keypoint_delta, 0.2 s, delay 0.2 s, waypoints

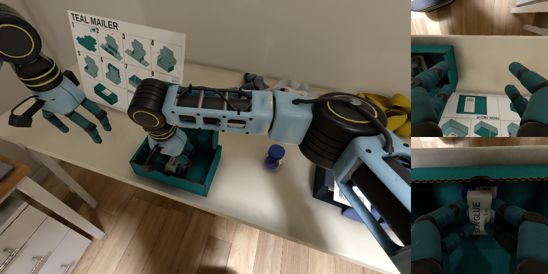R -80 457 309, 7 99 15, -94 1 34, 25, tips 18 -20 130, 19 21 131, -19 14 129, -19 -14 129. L -280 348 320, 3 100 8, -94 0 33, 76, tips 18 46 131, 19 -46 131, -19 -46 131, -19 46 131. Base. Head 2 50. Camera 1305, 0 77 64, 100 0 0

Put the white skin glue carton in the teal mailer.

R501518502485500508512499497t500502499i500496499m500498499r500502499 L500500500496500500506499499t500500500i500500500m500500500r500500500 B500500500
